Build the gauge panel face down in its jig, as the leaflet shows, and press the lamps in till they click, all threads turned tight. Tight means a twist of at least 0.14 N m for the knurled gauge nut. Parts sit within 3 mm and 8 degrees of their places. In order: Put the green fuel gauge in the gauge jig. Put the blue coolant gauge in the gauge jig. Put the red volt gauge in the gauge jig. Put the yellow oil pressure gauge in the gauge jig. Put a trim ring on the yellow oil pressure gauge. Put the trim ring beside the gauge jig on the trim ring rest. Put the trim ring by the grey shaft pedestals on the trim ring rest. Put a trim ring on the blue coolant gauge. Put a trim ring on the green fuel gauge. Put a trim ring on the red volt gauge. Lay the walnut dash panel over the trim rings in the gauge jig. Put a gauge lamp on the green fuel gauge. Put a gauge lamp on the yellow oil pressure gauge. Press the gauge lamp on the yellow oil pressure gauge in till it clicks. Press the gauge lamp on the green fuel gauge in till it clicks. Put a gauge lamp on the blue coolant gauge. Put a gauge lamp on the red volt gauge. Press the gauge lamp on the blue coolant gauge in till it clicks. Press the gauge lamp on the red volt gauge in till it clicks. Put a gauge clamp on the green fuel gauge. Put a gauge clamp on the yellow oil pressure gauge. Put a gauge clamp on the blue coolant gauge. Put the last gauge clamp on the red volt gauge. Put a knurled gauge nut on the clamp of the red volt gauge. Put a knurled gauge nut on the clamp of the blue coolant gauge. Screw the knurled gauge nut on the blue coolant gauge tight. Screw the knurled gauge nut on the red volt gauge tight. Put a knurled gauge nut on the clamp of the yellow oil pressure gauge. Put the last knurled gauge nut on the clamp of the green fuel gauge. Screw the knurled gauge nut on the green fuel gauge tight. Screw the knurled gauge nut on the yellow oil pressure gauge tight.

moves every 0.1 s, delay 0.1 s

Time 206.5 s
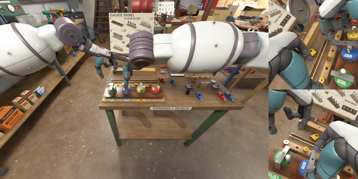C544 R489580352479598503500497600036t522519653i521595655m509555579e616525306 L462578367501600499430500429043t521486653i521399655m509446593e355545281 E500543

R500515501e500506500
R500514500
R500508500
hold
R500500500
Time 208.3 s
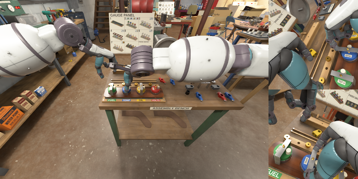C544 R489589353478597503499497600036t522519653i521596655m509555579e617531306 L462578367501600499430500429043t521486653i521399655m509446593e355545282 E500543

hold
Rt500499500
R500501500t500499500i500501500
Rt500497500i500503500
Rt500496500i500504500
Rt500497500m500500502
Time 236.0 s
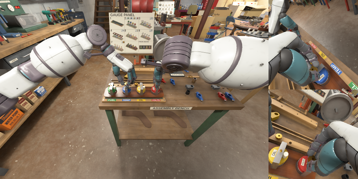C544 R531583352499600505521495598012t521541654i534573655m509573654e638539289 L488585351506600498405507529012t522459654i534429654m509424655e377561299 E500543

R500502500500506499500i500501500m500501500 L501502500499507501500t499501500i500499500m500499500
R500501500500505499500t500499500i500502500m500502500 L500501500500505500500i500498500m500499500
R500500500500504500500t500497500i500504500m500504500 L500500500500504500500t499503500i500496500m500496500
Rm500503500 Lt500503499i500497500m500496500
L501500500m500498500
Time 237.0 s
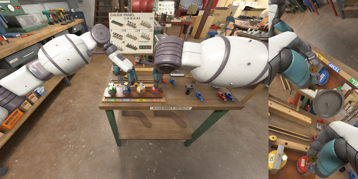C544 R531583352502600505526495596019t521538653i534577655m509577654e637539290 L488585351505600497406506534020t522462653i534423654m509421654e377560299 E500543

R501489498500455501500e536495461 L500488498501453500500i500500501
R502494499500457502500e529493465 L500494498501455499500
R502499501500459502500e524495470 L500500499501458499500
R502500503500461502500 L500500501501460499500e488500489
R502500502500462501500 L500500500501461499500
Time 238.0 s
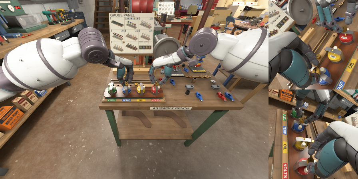C544 R532580352496600503411495546019t521538653i533577655m509577654e650538275 L488582351503600502452503412020t522462653i534423655m509422654e368557293 E500543

R500500502499458500500e479509526 L501499500501456501500
R500501502499460501500 L502501500501458501500
R499500502499467501500 L502503500501465501500e537501525
R499500501499473500500 L501504500500472501500
R499499500499476499500e479500521 L501504500500475501500e524483518
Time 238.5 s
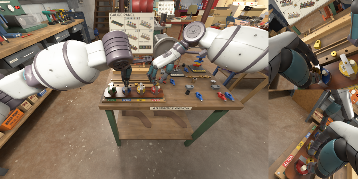C544 R532580352494600499402494479019t521538653i533577655m509577654e641542286 L488583351501600504521503402020t522462653i534423655m509422654e384558305 E500543

R499499501500476499500 L501505500500476502500e518455518
R500503501500468499500 L500503500500482502500e511451513
R500509501500456499500t500499500 L500501500500491501500t500499500i500502500
R498510501499462499500t500503500i500496500m500497500 L499501500499499500500t500496500i500505500m500504500e501490501
R497505502t500504500i500495500m500495500 L499501501499503500500t500495500i500507500m500505500e496489499
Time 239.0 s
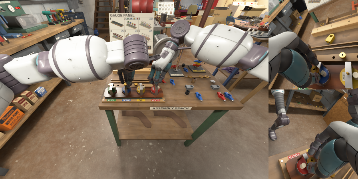C544 R531582353495600496435494425019t521538653i533577655m509577654e624544301 L488585351498600503553504415019t522462653i534423655m509422654e391544312 E500543

R500500500500499499500i500495500 L500499500500505500500t500495500i499501499m500505500e495489498
R502499499500506499500t500499500i500500499m500495500 L501499498500506500500t500499499m500505500
R501500499500508499500t501503499i500498499m500499499 L500500499500508500500t500496499i499505499m500501500
R500500500500509500500t502508498i499496499m500498499 L499500501500509500500t500493498i499509499m499503498
R500501500500522500500t502512497i499494499m499497498e520498484 L499501501500522500500t500491498m499503498
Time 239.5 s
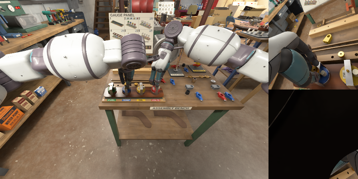C544 R531583353496600496435494424015t521539653i534574654m509573655e624544301 L488585351498600503545504411014t522460654i534425655m509426655e389540310 E500543

R501500499500541500500m499496498 L500501500500541500500i499507498
R502500498501551500500i499494498m500496498e545495460 L499500499500551500500t501490497e447499463
R501500497501551501500 L498501499500551499500t501489497m500503499
R500500498500548501500e536491462 L498501500500549499500t501489497i499507498m500504498
R500500498500544502500 L499501501499544498500t500490497
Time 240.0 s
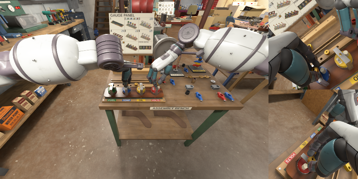C544 R532583353496600499402496481010t520542652i534573654m509573654e640542287 L488585351500600504480503402010t522458653i534428655m508427654e371540298 E500543

R500500498501540502500 L499501501499540498500e479500480
R500500498501538501500 L499501501499538498500
R499500498501537501500e512487484 L500501501499537499500
R498501499501536501500 L500501501499537499500
R499500499501536501500e504499495 L500501500499537499500
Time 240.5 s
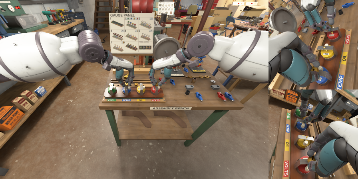C544 R532583352496600502414496551010t520542652i534572654m509573654e651536275 L488585352503600502420504440010t522458653i535429655m508427654e361540289 E500543

R499500499501537500500 L500502501499537499500e513523510
R498501499500538500500 L501501501499538499500e523542516
R498501499500540500500t504508498 L501502501499540500500e533550521
R498501500500543499500 L500502501499542500500
R498501500501547499500 L501501501499547501500
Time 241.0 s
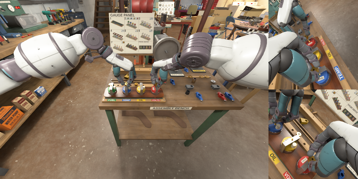C544 R532583352497600504466496594010t520542652i534573654m509573654e649535277 L488585352506600499400506504010t521458653i535429655m508427654e370554295 E500543

R498500500501550499500t503507499i499496499m500497499e459499544 L502501501499550501500t500491498i498505498m500503499
R498500500500543499500t501503500i500498500m500499500 L502501500499544501500t500497499i499502499m500501499
R498500500500533498500t499500500i500501500m500501500e466497532 L502501500499534501500t500500499i500499500m500499500
R498501500500523498500t500500499e474492523 L501501500499523502500t500500499
R499500500500514498500t501499500m500501500 L501500500500513502500t499500500i500499500m500498500
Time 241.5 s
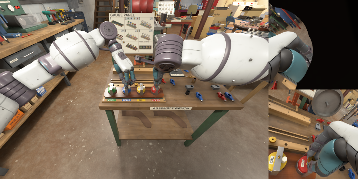C544 R531583352500600505540496592012t520541653i534573655m509574654e632536295 L488585352505600495431507572012t522460653i534429655m508428653e390558308 E500543

R500496500500488499500t501499500i500501500m500501500e511493491 L500496499500488502500t499500500i500499500
R500491499500461499500t501499500i500502500m500501500e536494468 L500491499500461501500t499502500i500497500m500496500
R502490498500448500500t500499500m500501500e546498455 L499491498500448500500t500502500i500496500
R502493498500448501500i500502500m500502500e543501454 L499494498500448499500t500501500m500499501
R502499499500451502500t500499500i500502500e535504459 L499499499500451499500t500499500i500496500m500500501
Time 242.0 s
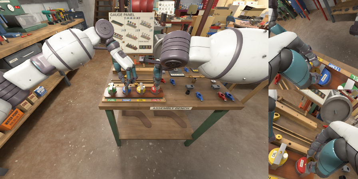C544 R531580352501600504498496600016t520539653i534576655m509576654e644532284 L488582352504600497407505537019t521463653i534424655m508423653e377556301 E500543

R502500501501457502500t501499500 L499500500501456499500t500499500m500500501
R502500502501461502500m500501500 L500500500501460499500i499499499m501499500
R502499501500462502500 L500499499501462499500
R502499501500463501500e506502492 L500499499501463499500
R501500502500464501500 L500499499501463499500
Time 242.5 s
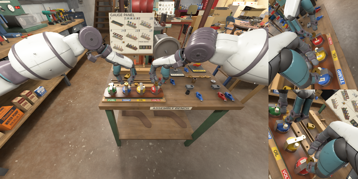C544 R532580352497600504431495572019t521538653i534577655m509578654e651534273 L488582352504600500407504464019t521462653i533422654m509423654e365553291 E500543

R500500502499464501500e495503507 L500499499501464499500
R500501502499463501500e491503513 L500500500501463499500e503502502
R501500502499462501500 L500499500501461499500
R500500502499461501500 L501500500501460500500
R500500502500457500500e474510530 L502498500501457500500
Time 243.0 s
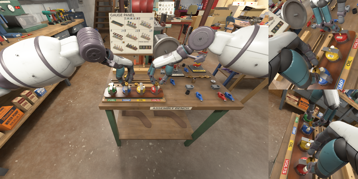C544 R532580352495600501401495514019t521538653i534577655m509578654e646537280 L488582351503600502449504414019t521462653i533422654m509423654e367553293 E500543

R499501502500452500500 L502499500500452500500
R499501502499451500500e461505539 L501499500501451501500e545498535
R499503502499460499500 L501503500501460502500
R499504502499470499500 L502503500501470502500
R499504500499475499500 L501505499500474501500e529502517
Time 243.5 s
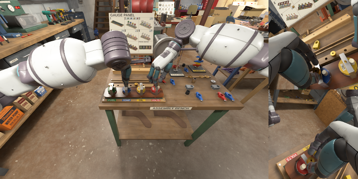C544 R532581352495600498416494446019t521538653i534577655m509578654e633540294 L488583351500600504517504402019t521462653i533422654m509423654e382553304 E500543

R498505500500475499500 L502505499500475501500e524481517
R499505500500478499500t500502500i500498500m500498500 L501504500500479501500t500498500i500501500m500502500e517459515
R500504500500489499500t500504500i500495500m500495500 L500502501t500495500i500503500m500504500e506461508
R500501500500500499500 L500500500500500501500i500503500m500504500e498477501
R500499499500505499500t500504500m499500500 L500499499500506500500t500501500i500504500m499500500e494490497
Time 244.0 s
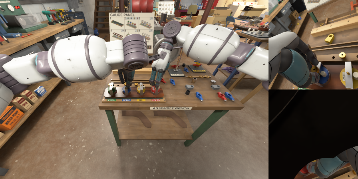C544 R532583353496600496441495420015t521540653i534575655m509576655e623542301 L488585351498600503552504414015t521459653i533424654m509425654e391541311 E500543

R500500500500507500500t500503499i499499499m500499499 L500500500500507500500t500501500i500501500
R500500500500509500500t501507498i499498499m500497498 L500500500500508500500t500496499m500502499
R500500500500515500500t501508498i499497499m500496498e514498489 L500500500500515500500t501491498i500502499m500504499
R500500499500533500500t501506498 L499500500499533500500t501493498
R501500498500549500500e542497463 L498500500499549500500t501493498e449499466
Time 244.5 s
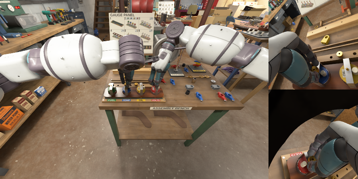C544 R531583353497600496429495430013t521541653i534574655m509575654e627541299 L488585351498600504538504408013t521459653i534425654m509425654e386540309 E500543

R501500498500552501500t501507498m500496499 L498501500500553499500t500492498i499503499m500504499
R501500498501549502500t501508498i499496499e538491460 L498501500500550499500t500491498e455502464
R500500499501545502500t501509498m500495499 L499501501500545499500t500490497i499504499m500505498
R500499499501541501500 L499501501500541498500
R500500499501537501500e518488477 L500501501499538498500
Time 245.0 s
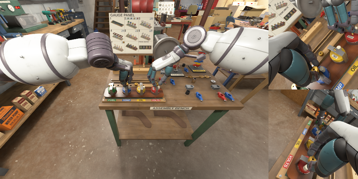C544 R532583352496600500400496507012t521542653i534573655m509575654e646538281 L488585351501600503455503411012t522458653i533425654m509426654e365540293 E500543

R499500499501536501500 L500502501499536499500
R499500499501535501500 L500502501499535499500
R500501499501535501500 L500502501499535499500e501505501
R499500499501535500500e501500499 L500502501498535499500
R499500499500536500500 L501501501498536500500e518529514
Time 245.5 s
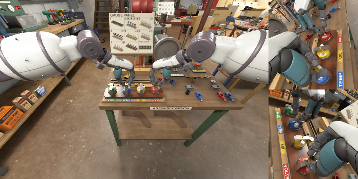C544 R532583352496600503430495571012t521542653i533573655m509575655e651533273 L488585352505600502407505463012t522458653i533426654m509426654e363542290 E500543

R499501500500538500500 L501502501499538500500e528549519
R499501500500539499500 L501503501499540500500t500492498m500503499e535547522
R499501500500542499500 L501503500499543500500
R498501500500548499500e466497540 L502502500499548501500
R498501501500549498500t501505498i500498499m499497498 L502502500499549502500t500494498i500501499m500502499
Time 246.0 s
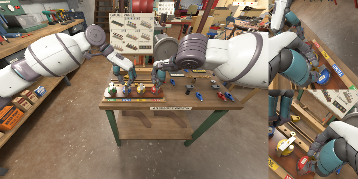C544 R531583352498600504494496600012t521542653i533573655m509575655e642533285 L488585352507600498406507533012t522458653i533426654m509427654e379558302 E500543

R499500501500541498500t500501500i500499500m500499500e460496539 L502502500499541502500t500498500i500501500m500501500
R499500501500530498500t500499500i500501500m500501500 L501502500499530502500t501500500i500499500m500499500
R500500500500521498500e476496520 L501502499499520502500t500500499
R500501499500513498500t501500500i500502500m500501500e483490513 L501502499499513502500t500500499i500498500m500498500
R500501500500506498500t500499500m500501500 L501501500499507501500i500498500m500498500
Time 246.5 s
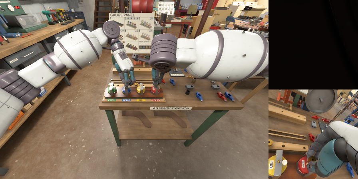C544 R531583352501600505548495587015t521540653i534574655m509576655e630532297 L488585352505600495438507578015t522461653i533425654m509426654e392558310 E500543

R500500500t500498500i500502500m500502500 L501501499t499500500
Lt499499500
hold
R500498500500494500500i500501500 L500499500500493501500
R500494500500473500500 L499495499501472501500i500501500
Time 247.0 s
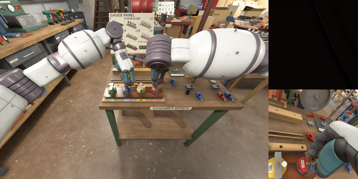C544 R531583352503600505552495585019t521538653i534577655m509578655e628530298 L488585352504600494442507581019t522463653i533424654m509424654e394558310 E500543

R501491499500453501500m500499500e545498459 L499491499501453501500t499497499e455498474
R503492497500448501500e548500452 L499492497501448500500e450496469
R503495498501450501500e541504455 L499495497501451499500t500499500i500499500m500499500e454496469
R502500500500454502500e531501463 L499500499500455498500t500501501e461496471
R502501502500459502500 L499500501500459498500t500502501i500498501m500498501
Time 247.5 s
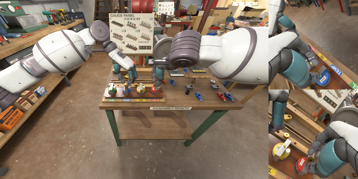C544 R531580352500600505485495599019t521538653i534577655m509578655e644530282 L488583352503600498403504524016t521460652i533424654m509424654e376556300 E500543

R501499502500463502500e515499480 L500499500501462498500
R501499500500464502500 L500499499501464499500
R502499501500465502500 L500499499501464499500
R502500502500465501500 L500500499501464499500e492499492
R501500502500465501500 L501500499501465499500
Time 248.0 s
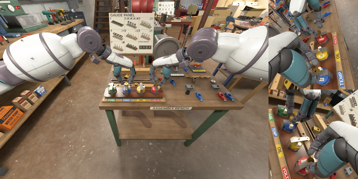C544 R532580352496600503422495562019t521538653i534577655m509578655e651530273 L488582352504600500413504451019t521461653i533422655m509422655e364553290 E500543

R500500502500464501500 L500500500501464500500
R500501502499462501500e486511519 L500500500501462500500
R500501502499461500500 L501500500501461500500
R499500502499457500500 L501499500501457501500
R499501502499451500500e466510538 L501499499501450501500e539500532
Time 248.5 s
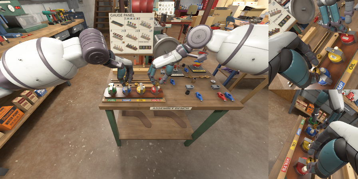C544 R532580352494600501400494499019t521538653i534577655m509577655e643537284 L488583351503600503462503408019t521461653i533422655m509422655e370553296 E500543

R499501502499450500500 L502500500501450501500
R499502501500460499500 L502502500501460501500
R499504500500470499500e473502524 L501504499501470502500e533502522
R499505500499475499500e476499520 L500505499500475502500e528497518
R499505500499475499500e477494519 L502505499500476502500e522475517
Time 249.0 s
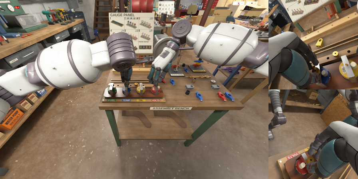C544 R532581352494600498422494438019t521538653i534577655m509577655e631539296 L488584351500600504528504404019t521461653i533422655m509422655e385555306 E500543

R499505501500480499500t500502500i500497500m500496500e481493515 L502504500500480501500t500496500i500504500m500503500e516457514
R500503500500491499500t500505500i500495500m500494500 L500501501500491501500t500494500i500506500m500506500e505461507
R500501499500501499500i500495500m500494500 L499500500500501501500t500494500i500506500
R500500499500505499500t501500500i500499500m500498499 L499500499500506501500t501498499i500502499m500501499e493492497
R500500500500507499500t501504499i499498499m500498498 L500500500500507500500t501494498i499503498m500502498
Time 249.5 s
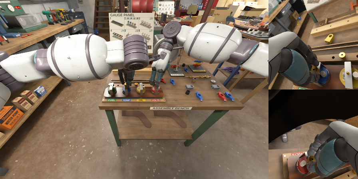C544 R531583353496600496439494421013t521540654i534574655m509573656e625537301 L488585351497600504549505413013t521459654i534426656m509426655e390541311 E500543

R501501500500509500500t501508497i499497498m499496497 L500500500499508500500t501490497i499505498m500504498
R501500500500517500500t501511497i499495498m499495498 L499500500499517500500t500489496m500504498
R501500499500535500500t501508498i499496499e531498474 L499500500500535500500t500489497i499506499e463496477
R501500498500549500500t502509498 L498500500500549500500m500504498
R501499498500552501500i499495499e543493458 L498500499500552499500e449500462
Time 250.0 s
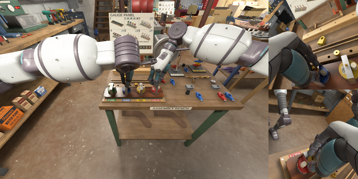C544 R532583353496600497413496450011t521542653i534574654m508573654e636536291 L488585351498600504513504401011t522457653i534427655m509427654e377539302 E500543

R500500498500549502500 L498501501499550499500i499505498
R500500499501545502500e530488465 L498501501499545499500
R500500498501540502500 L499501501500540498500
R500500498501536501500 L500501501500537498500
R499500498500535501500e513487482 L500501501499535499500
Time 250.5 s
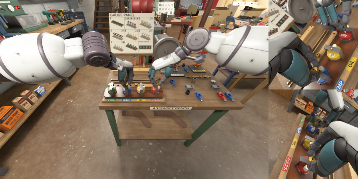C544 R532583352495600501403495523010t521542653i534573655m508572654e648532278 L488585351502600503442504419011t522457653i534427655m509426654e363539291 E500543

R499500499500534501500 L500501501499534499500
R499500499501533501500e503497494 L500501501499534499500
R498500499501533500500e502512499 L500501501499534500500
R498500499501535500500e496523507 L501501501499535500500e516524513
R499501499500538500500 L501502501498538500500e526546518
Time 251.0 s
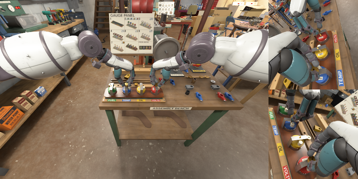C544 R532583352496600504438495578010t520542653i534573655m508572654e651533274 L488585352504600501404505473011t522457653i534427655m509426654e364545292 E500543

R498500500500541500500 L501502501498541500500e535549522
R498500500500545499500 L501502501499545500500
R498500500500549499500 L501502500499549501500
R498500500500549499500t502506499i499497499m500497499 L502501500499549501500t499493498i499503499m500502500
R498500501500541498500t500501500i500499500m500499500 L502501500499541501500t500498500i500501500m500501500
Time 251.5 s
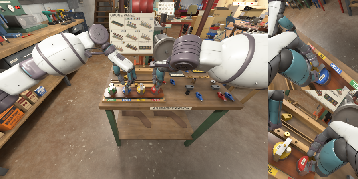C544 R531583352498600505504496600010t520542653i534573655m508573654e642534285 L488585352506600498409506541011t522457653i534427654m509427654e379558302 E500543

R498500500500530498500t500499500i500501500m500501500e467498530 L502501500499530502500t500501500i500499500m500499500e532495520
R499500500500521498500 L501501499499521502500
R500499500500507498500t501500500i500502500m500501500e491489508 L501499499499507502500t500500499i500498500m500498500
R500495499500479499500t501499500m500501500 L500495499500479502500i500498500m500498500e481498490
R501490499500455499500t501498500i500503500m500503500 L500491499501455501500t499501499i500497500m500497500e458497476
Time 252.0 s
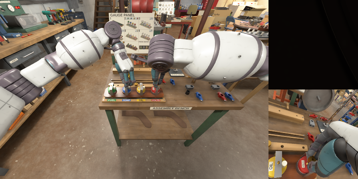C544 R531583352501600505549495587014t520540653i534574655m508574655e629533297 L488585352504600494438507578015t523461654i534426655m509426654e393557310 E500543

R502491497500447500500 L499491497501447500500m500498500e451497469
R502495498501449501500i500502500 L499496497500449499500e454497468
R502499500501453502500 L499500500500453499500i500499500e461495471
R502500502500458502500 L499501501501458499500m500500501
R502500502500462502500 L500500499501461499500m500499501
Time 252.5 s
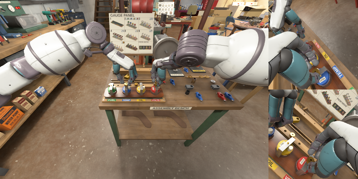C544 R531580352499600505468495595018t521538653i534577655m508577655e648532279 L488583352504600498400504507019t522462653i534423655m509423654e372555297 E500543

R501500501500463502500 L500499498501462498500
R502500501500464501500m501501500 L500499499501463499500
R501499502500464501500e500503501 L500500500501464499500
R501500502500464501500e494501508 L500500500501463499500
R500500502499462501500 L500499500501462499500e505501504
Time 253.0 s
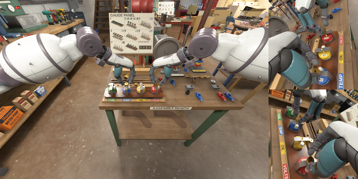C544 R532580352496600503413495549019t521538653i534578655m509578655e650534274 L488583351504600501421504438019t522462653i534422655m509422655e363551290 E500543

R500500502499461500500 L501498499501461500500
R500501502499460500500e479510526 L501500500501460500500
R500501503499456500500 L501500500501456501500
R499500502500451500500e464508539 L501499500501451501500
R498501502499453500500 L502500500501453501500e544500534
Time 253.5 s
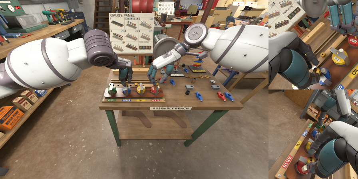C544 R532581353495600500401495486019t521538653i534578655m509578655e642538285 L488583351502600503475503403019t522462653i534422655m509422655e371553296 E500543

R499503502499463500500 L502502500501463501500
R499505501499472499500 L501504500501471502500
R499505499500475499500e477501519 L501505499500475502500e528500517
R499505500500475499500e477499518 L502505499500476501500e522473517
R499504501500482499500t501503500i500496500m500496500 L501504500500482501500t500498501i500503500m500504500e513457513
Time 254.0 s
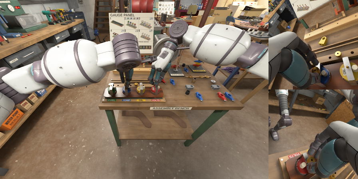C544 R532582353495600497429494430019t521538653i534578655m509578655e628541298 L489585351499600503537504407019t522462653i534422655m509422655e388554308 E500543

R499503500500493499500t501505500i500494500m500494500 L499501501500493501500t500497501i500505500m500505500e503465505
R500500499500502499500i500494500m500494500 L499499500500502501500t500496500i500505500m500505500
R500500499500506499500t500501499i500498499m499499499 L500499499500506500500t500494500i500501500m500499500
R501500500500507500500t501506498i499498499m499498498 L500500499500507500500t500496499i499502499m500502499e492496496
R501500500500509500500t501510497i499497499m499497498 L500500500500508500500t500493498i499504499m500504498
